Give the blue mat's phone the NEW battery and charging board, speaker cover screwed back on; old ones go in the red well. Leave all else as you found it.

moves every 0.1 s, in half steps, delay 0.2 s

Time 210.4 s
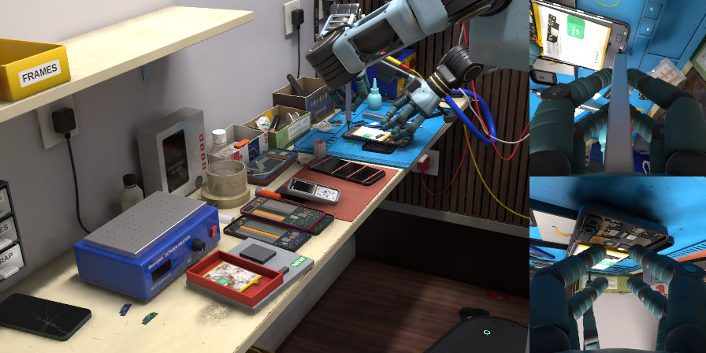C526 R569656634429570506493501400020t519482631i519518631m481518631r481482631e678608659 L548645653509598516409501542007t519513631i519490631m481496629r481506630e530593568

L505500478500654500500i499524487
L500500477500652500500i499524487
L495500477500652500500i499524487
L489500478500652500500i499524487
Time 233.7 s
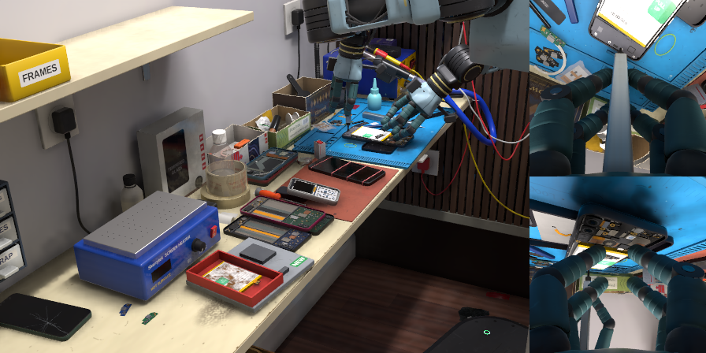C526 R569656634428570506493501400020t518481631i519517631m481518631r481482631e678608660 L540647650482598503497503400007t518513631i519490631m481496629r481506630e527576577

Li498524487
L499508498500488500500i498524487
L497508495500464500500i498524487
Rt504496501 L498508489498430501500i498524487
L501506486498396501500i498524487
Ri500502501 L506506482498370501500i498523487
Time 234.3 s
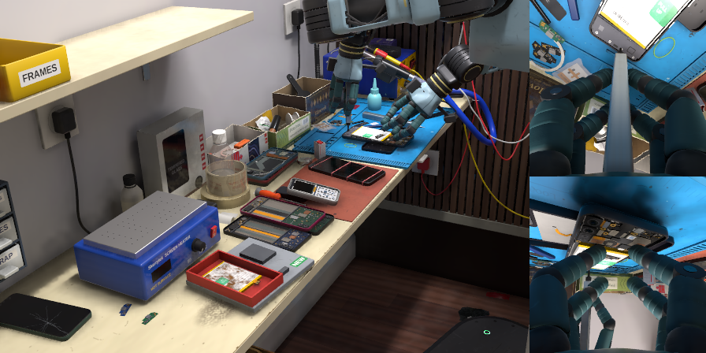C526 R569656634428570506493501400020t518482631i519518631m481518631r481482631e678608659 L540647649482598501507503400007t518513631i519490631m481496629r481506630e527576577

L510506482498358501500i498524487
L515506482498352501500i498523487
Rt503497502 L519506486498350501500i498524487
L522506489498350501500i498524487e517528501
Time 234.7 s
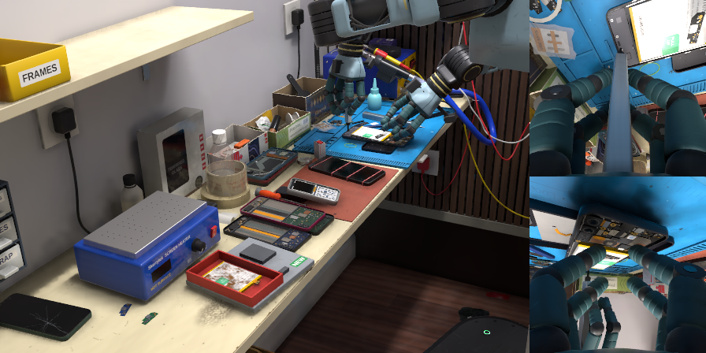C526 R569656634428570506493501400020t519482631i519518631m481518631r481482631e678608660 L541647646486598489571502429007t518513631i519490631m481496629r481506630e531578580

L524508493498350501500i497524487
L524508497498350501500i497524487
Rt503496502 L522508501498350501500i497524487
L520508506498350501500i497524487
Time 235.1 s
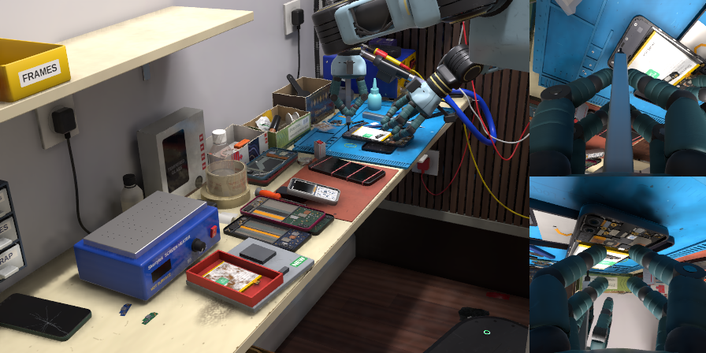C526 R569656634428570506493501400020t519482631i519518631m481518631r481482631e678608660 L545647644499598482600502506007t518513631i519490631m481496629r481506630e533582581

L517510513497350499500i497524487
L515510517499350498500t501484493i497524487
L510510520499350498500i497524487
L505508520499350498500i497524487e494532471
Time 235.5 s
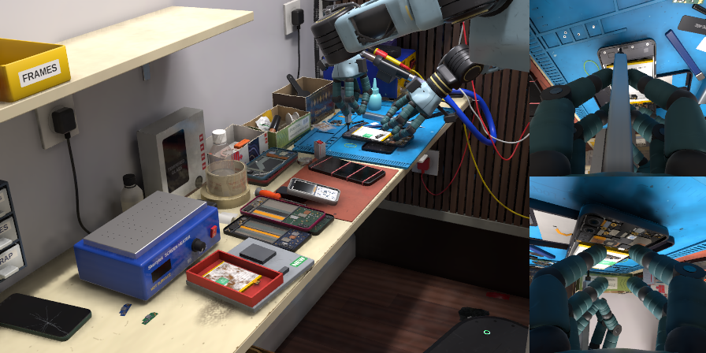C526 R569656634428570506493502400020t519482631i519518631m481518631r481482631e678608660 L549647645513598487562502579007t518513631i519490631m481496629r481506630e533585578

L502508522499352498500i497524487e498534471
L496508521499352498500i497524487
L491508520501350497500i497524487
L485508518501350497500i497524487
